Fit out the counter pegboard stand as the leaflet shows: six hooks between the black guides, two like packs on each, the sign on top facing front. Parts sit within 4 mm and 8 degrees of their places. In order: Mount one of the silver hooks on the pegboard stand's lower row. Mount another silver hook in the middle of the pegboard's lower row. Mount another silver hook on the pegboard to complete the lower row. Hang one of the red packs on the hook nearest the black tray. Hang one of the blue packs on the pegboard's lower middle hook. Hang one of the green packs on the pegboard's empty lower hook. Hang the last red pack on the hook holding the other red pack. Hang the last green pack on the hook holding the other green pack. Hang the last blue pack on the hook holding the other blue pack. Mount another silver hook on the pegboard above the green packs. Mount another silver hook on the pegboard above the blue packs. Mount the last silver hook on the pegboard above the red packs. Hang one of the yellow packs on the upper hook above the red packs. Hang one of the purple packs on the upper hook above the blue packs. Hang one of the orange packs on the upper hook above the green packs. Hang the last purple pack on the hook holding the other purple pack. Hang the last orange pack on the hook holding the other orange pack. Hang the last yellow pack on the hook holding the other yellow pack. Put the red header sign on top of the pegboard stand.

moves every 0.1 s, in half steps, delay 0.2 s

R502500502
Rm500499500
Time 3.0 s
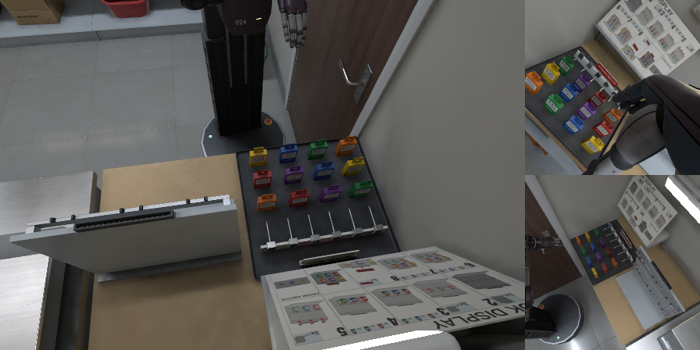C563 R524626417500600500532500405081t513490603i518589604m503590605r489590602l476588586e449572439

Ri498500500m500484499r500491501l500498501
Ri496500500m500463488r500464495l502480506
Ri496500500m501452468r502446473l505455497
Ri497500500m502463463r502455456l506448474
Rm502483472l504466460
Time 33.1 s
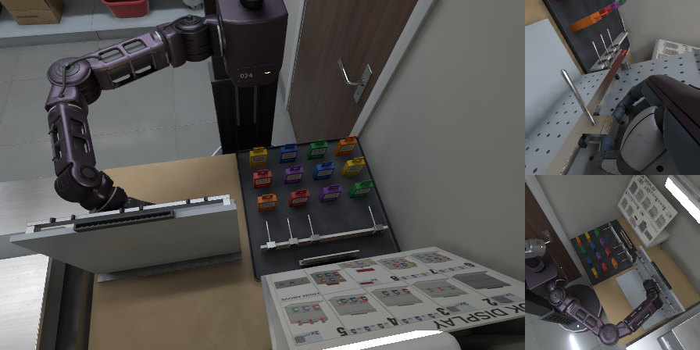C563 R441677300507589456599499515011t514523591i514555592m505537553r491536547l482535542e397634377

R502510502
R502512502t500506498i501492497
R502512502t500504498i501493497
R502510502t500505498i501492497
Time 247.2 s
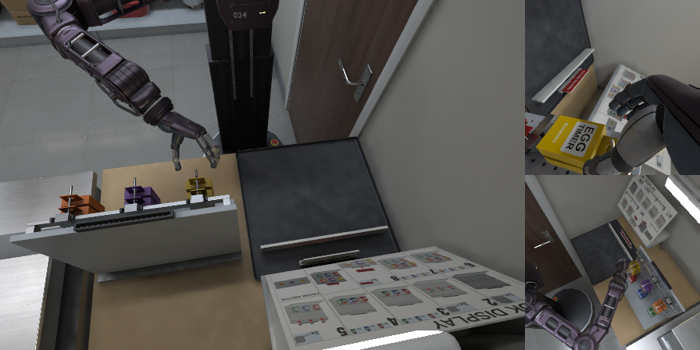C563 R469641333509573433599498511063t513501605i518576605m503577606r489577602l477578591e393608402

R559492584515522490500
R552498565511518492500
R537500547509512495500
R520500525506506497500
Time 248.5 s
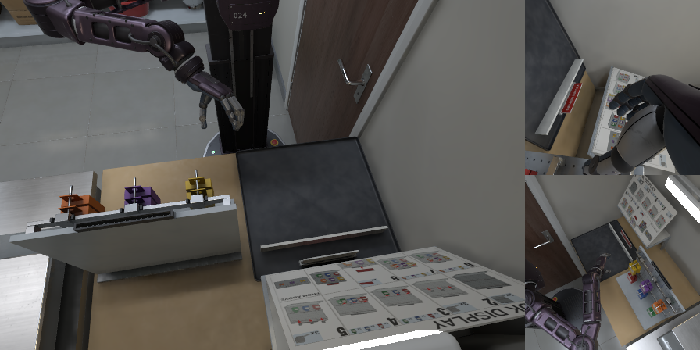C563 R481639352504580440599490493064t513501605i518578606m503577606r489577602l477578591e394606401

Rm501509499r502472458l504461463
Rt500496499r501490470l503479462
Rl500498475
Rt500499500m500501500r500500496l500502492
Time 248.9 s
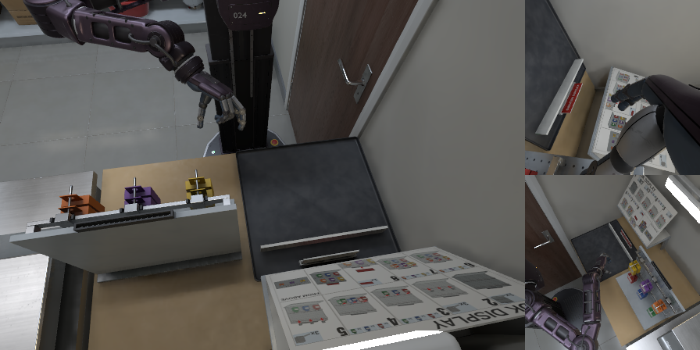C563 R481639352504580440599490493081t513492603i520589604m505587605r491535570l482535576e394606401

Rl500501497
Rl500500498 B505503500
B517508500
B531515500
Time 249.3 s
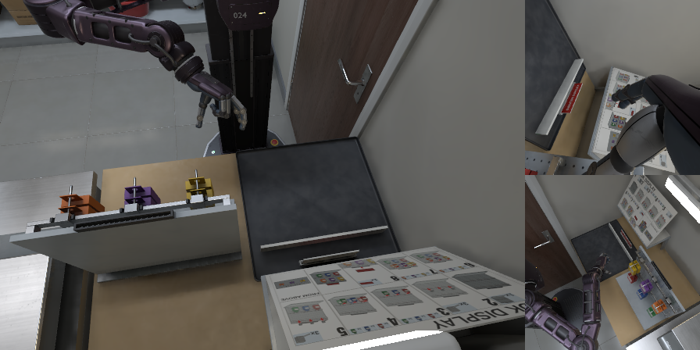C563 R481639352504580440599490493081t512489603i520590604m505589605r491534556l482533552e395606400

R510504488500500500500 B543521499
B548524499
B548523500
B540520500
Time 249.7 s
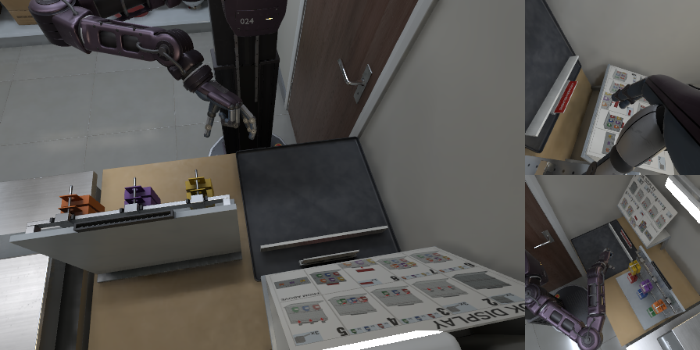C563 R490639340504580440599490493081t512489603i520590604m505589605r491534556l482533550e406606386

B528514500
B514507500
hold
hold
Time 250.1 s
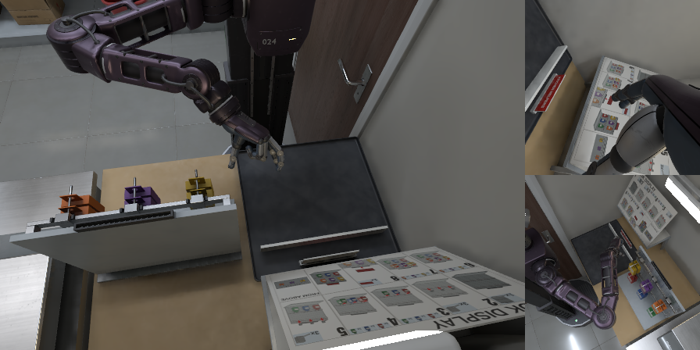C563 R501639325504580440599490493081t512490603i520590604m505589605r491534556l482533550e414606376

hold
hold
hold
hold
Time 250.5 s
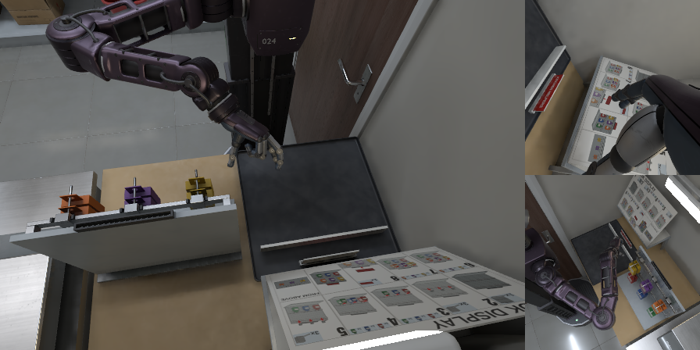C563 R500638326504579439599489493081t512490603i520590604m505589605r491534556l482533550e414606375

hold
hold
R510504501504506497500t500514501i500491501m500490500
R522510497507512495500t500517501i500488501m500487500
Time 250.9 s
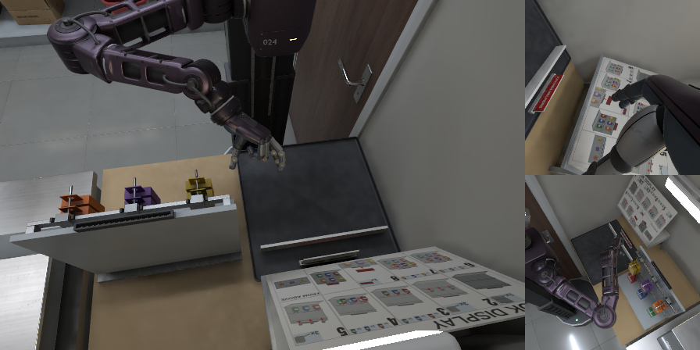C563 R501639326504580440599490493081t512490603i520590604m505589605r491534556l482533550e414606375

R535518493511520492500i500487500m500488500
R543526490515526490500t500512500i500489500m500488500
R549530489518532487500t500514500i500488500m500488500
R549530489520532487500t500515500i500487500m500488500
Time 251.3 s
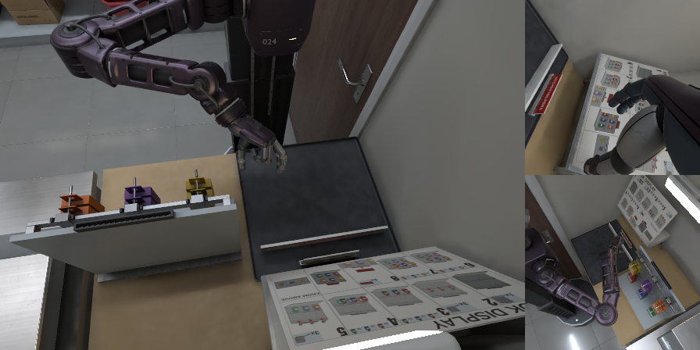C563 R505641325502583444598486483058t513506604i520576605m505577605r491534556l482533550e419608369

R549530489518532487500i500488500m500488500
R549530489518532487500t500503500i500490500m500489500
R551530489518534485500t500502500i500495500m500495500
R551530489518534485500t500499500i500499500m501500500
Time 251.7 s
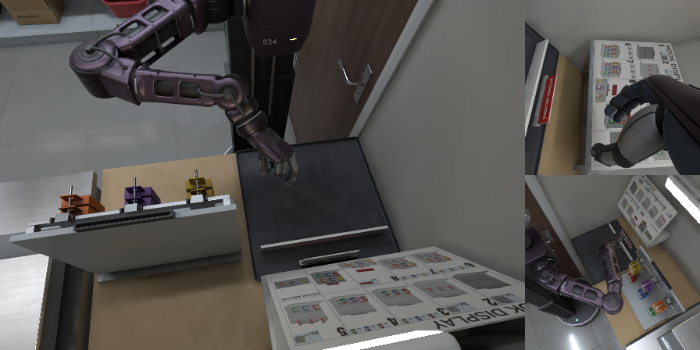C563 R514648322499590456590482460029t512520604i520561605m505562605r491534556l482533550e429613360

R549530489518534487500t501506499i500498499m500498499r500500499l501500499
R549530489518532487500t500502500i500499500m500498500l501500500
R549530489518534485500t501506498i500496499m500496499l500500499e557522476
R549532489518534485500t501512496i499493498m500493498r500500498l500500498
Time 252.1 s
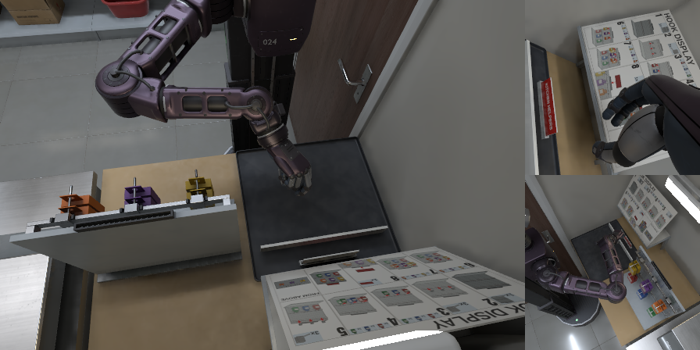C563 R524654320498595468576481438023t513522604i520557605m505558605r491534555l482533550e441619354

R549530489518532487500t500498500i500500501m500500501r500500501l500500501
R549532491520532487500t499495502i500502501m500502501r500500501l500500501
R549530489518532487500e556508484
R549532489518534485500e556492484
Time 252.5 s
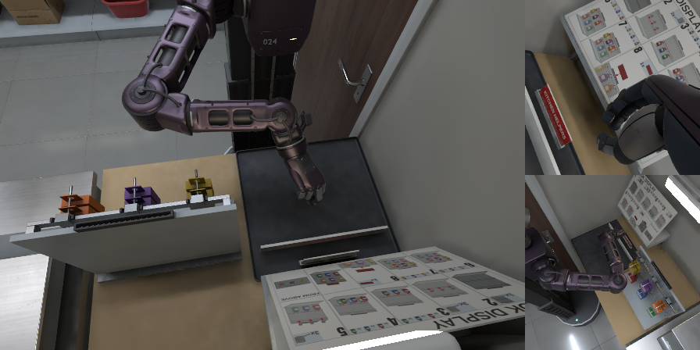C563 R533660318502598481558484420014t513528603i519554605m505554605r492534555l482533549e452624350

R549530489518534485500e557490486
R547532489518534487500e557496490
R547536487518532487500e557500492
R546544481518530487500e556510496
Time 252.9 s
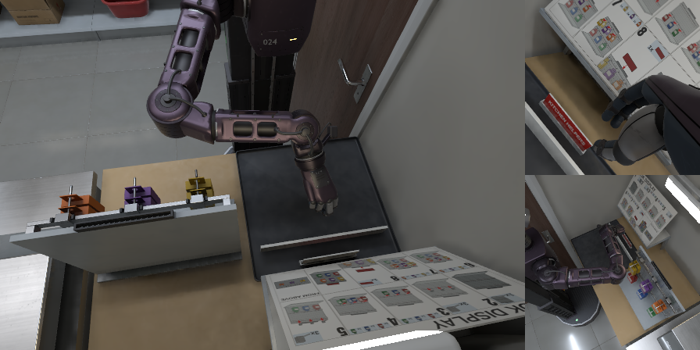C563 R543667315509599494537491407022t512522605i520556605m505557605r492534556l482533550e464623347

R538564470513524490500
R528582459507516493500
R519594453
R512590456500502498500
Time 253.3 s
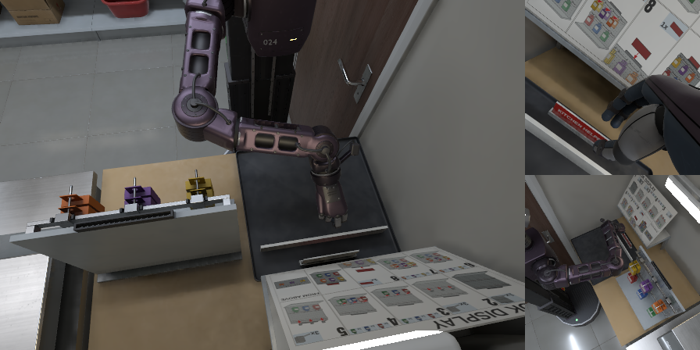C563 R551678310516599502518500402022t512522605i520556605m505557605r492534556l482533550e474628347

R507572465
R505548477
R503524490
hold
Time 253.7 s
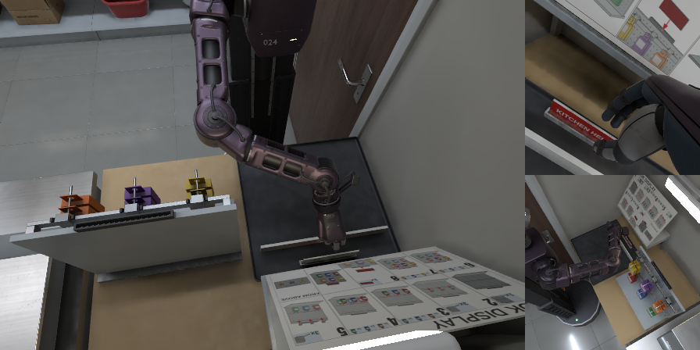C563 R553694302517598503516501401022t512522605i520556605m505557605r492534556l482533550e481636350

R500500500
hold
hold
R503516493
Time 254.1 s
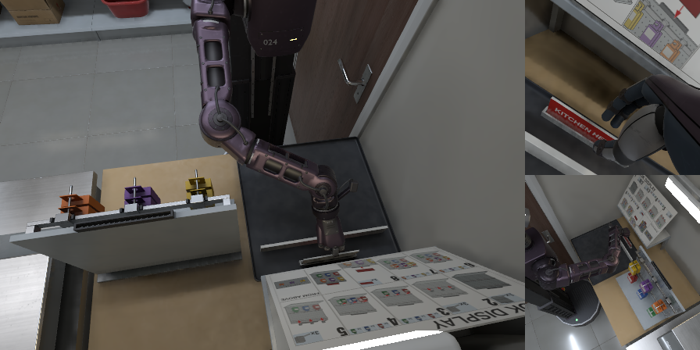C563 R553696301517598503516500401022t512522605i520556605m505557605r492534556l482533550e481636350

R506532485
R506540483
R506538485
R504536485
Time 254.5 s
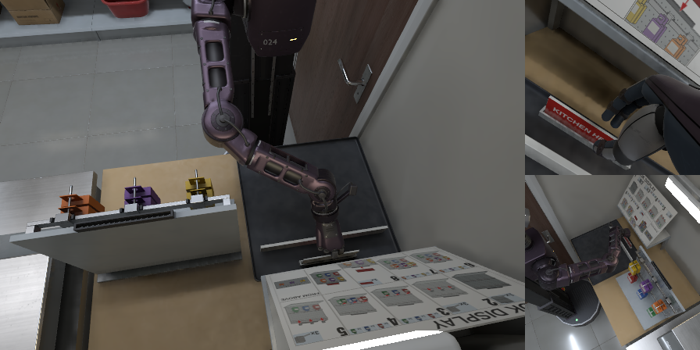C563 R554700299517598503516500401022t512522605i520556605m505557605r492534556l482533550e485639352

R504534487
R504532489
R503526490
R501516494
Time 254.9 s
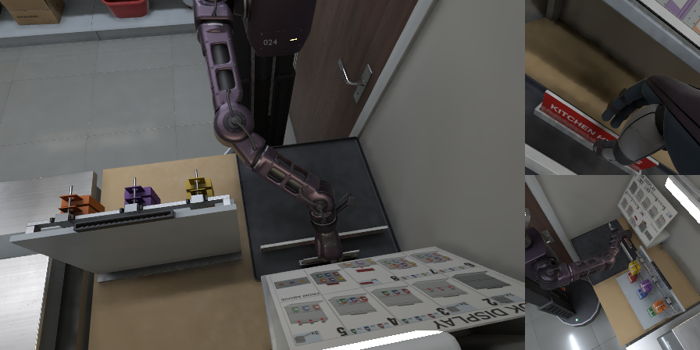C563 R554708296517598503516500401022t512522605i520556605m505557605r492534556l482533550e490642354

hold
R500500502
Rt500506500i500495500m500495500
hold
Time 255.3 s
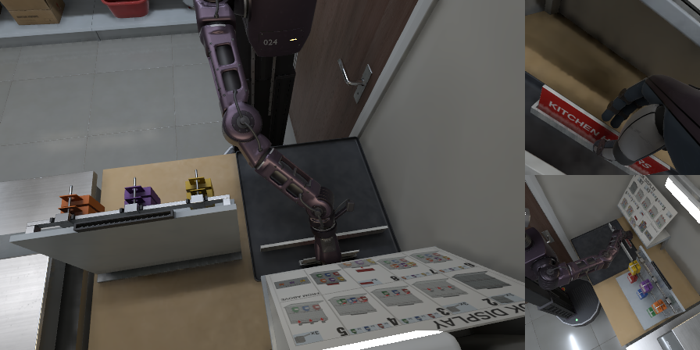C563 R554711294517598503516500401022t512522605i520556605m505557605r492534556l482533550e493643355

Rt500506500i500495500m500495500
Rt500506500i500495500m500495500
Rt500505500i500495500m500495500
Rt500505500i500495500m500495500
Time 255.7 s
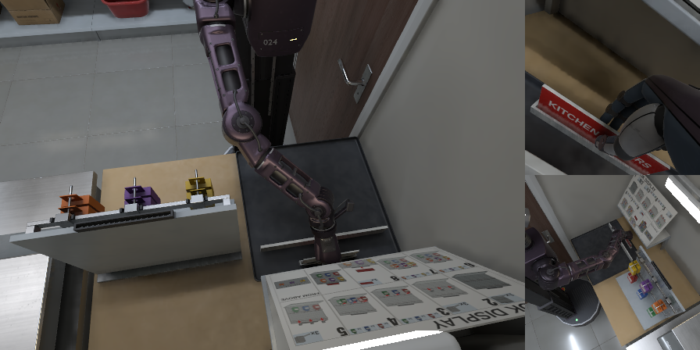C563 R554711294517598503516500401010t513529605i520551605m505551605r492534556l482533550e493643355

Rt500506500i500495500m500495500
Rt500505500i500495500m500495500
Rt500503499i500498499m500499499
Rt502520491i498491496m499492495r500500499l501500499
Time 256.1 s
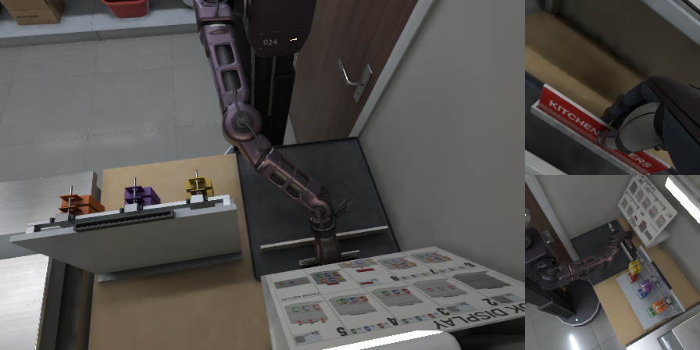C563 R554711294517598503516500401002t512532605i520546606m505546606r492534556l482533550e493643355

Rt505536478i496484491m498485490r500500497l501500498
Rt508543468i494478487m498479486
Rl501500498
Rt507540470i494476487m497479486r500500498l501500498
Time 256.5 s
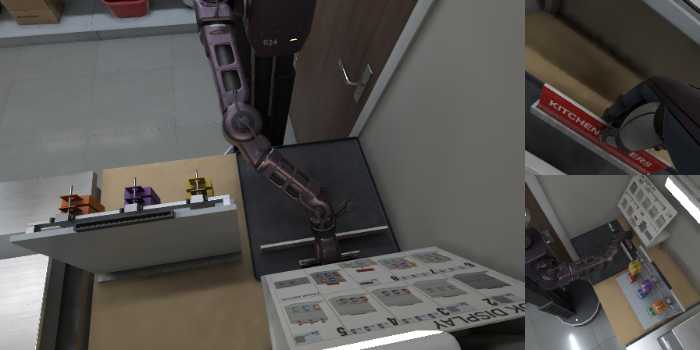C563 R554711294517598503516500401000t513535604i520546605m506546605r492534554l482533549e493643355

Rr500500498
Rr500500498l500500498
hold
Ri494476486r500500498l500500498
R500490502
R500476502
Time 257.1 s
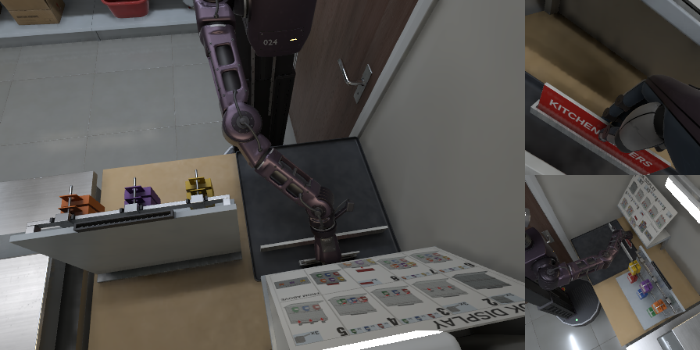C563 R554711294517598503516500401000t513536604i520546606m506546605r492533551l482533546e493643355

R499460510r500501498l500501499
R498450527498500500500
R492440544494500501500
R490430554492500501500e439470481
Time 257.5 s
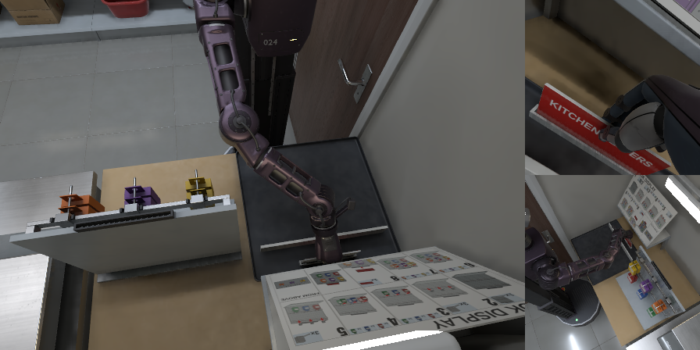C563 R554707295517598502516500401000t513536604i519546606m506546605r492533549l482533544e490642354

R482418555492500501500e439464481
R475406548490500499500e439458483
R465398535490500499500e439452485
R459394526490500501500
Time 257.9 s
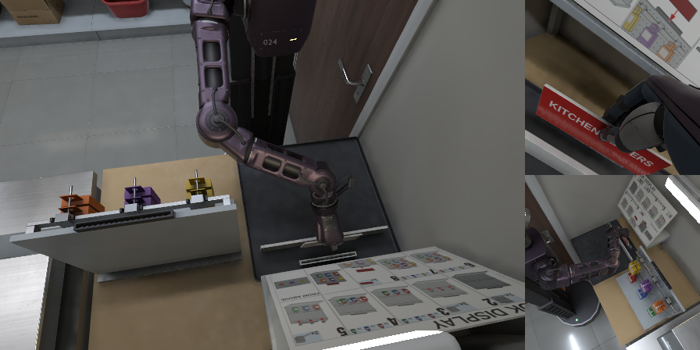C563 R551691305517599496516494401000t513536604i519546606m506546605r492534548l482534544e475634349

R455390521490500501500
R455386521490500501500e446418490
R454386519490500501500e450392493
R454386519490500501500
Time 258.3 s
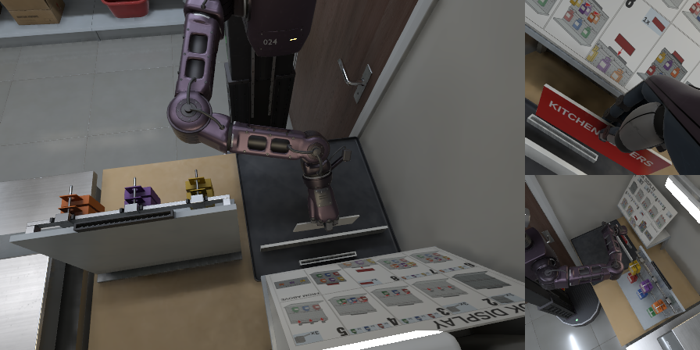C563 R544673309517598490516487402000t513536604i519546606m506546605r492534548l482534544e466627348

R454386519490500499500
R452392519490500499500
R448390516488500502500e455336535
R440396515488500502500e450332548
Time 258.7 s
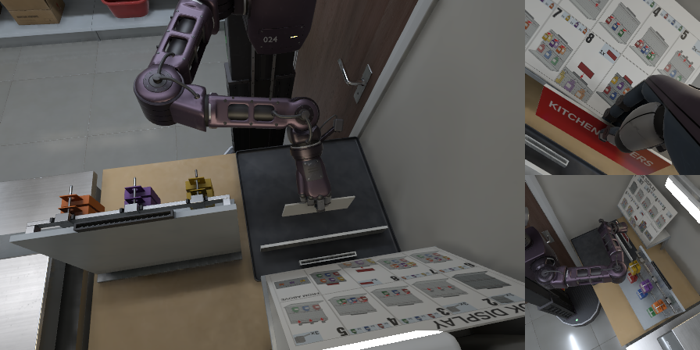C563 R534648312518597481515478404000t513536604i519546606m506546605r492534548l482534544e453607348

R423394509488504502500
R412402509490502499500
R405426502490500501500
R398440497488500502500
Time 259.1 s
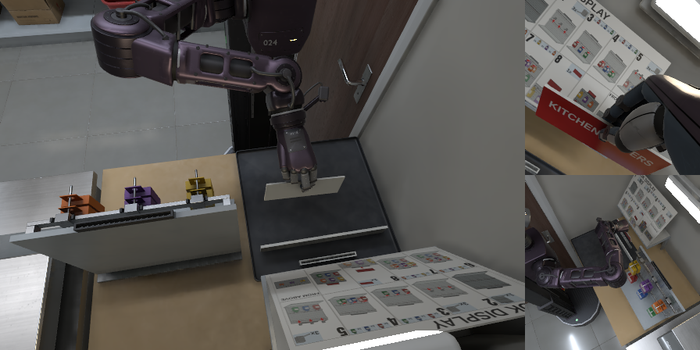C563 R521628314517595473515470406000t513536604i519546606m506546605r492534548l482534544e440585358

R392452492488500502500e405514568
R389466490488500500500
R387476488488500500500
R383480487488502500500
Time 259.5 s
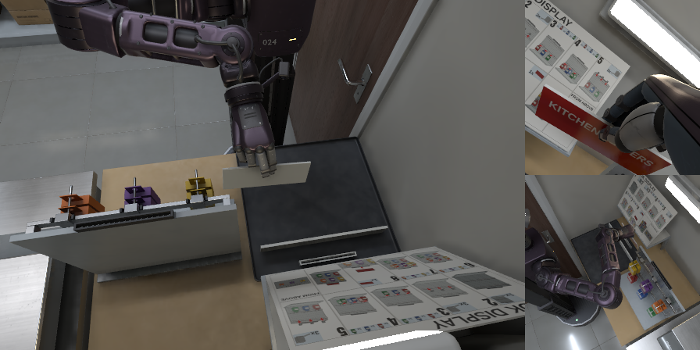C563 R500617313517592466515463408000t513536604i519546606m506546605r492534548l482534544e422587371

R383480485488502502500
R385480484488502502500
R385484484490500501500t507539471i494476485r500501499l500501499
R384490483490500499500
